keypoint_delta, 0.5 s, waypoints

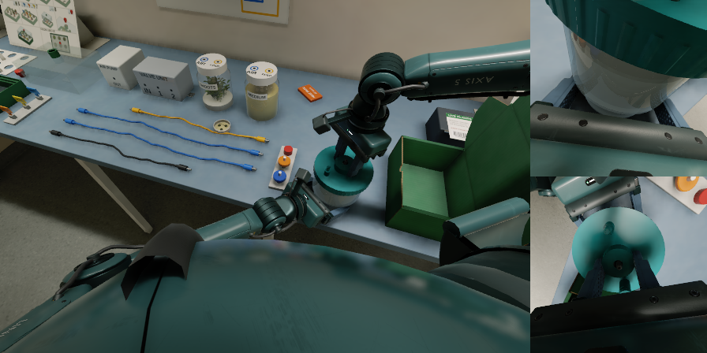R 181 422 350, 1 100 2, -42 -2 91, 41. L 170 543 344, 78 38 49, 54 -2 -84, 97. Base. Head -18 54. Camera 1414, 0 80 60, 100 0 0

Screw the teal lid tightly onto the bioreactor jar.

R502511502489499502507501487 L500500499494501510505499493 B500500500 E501500
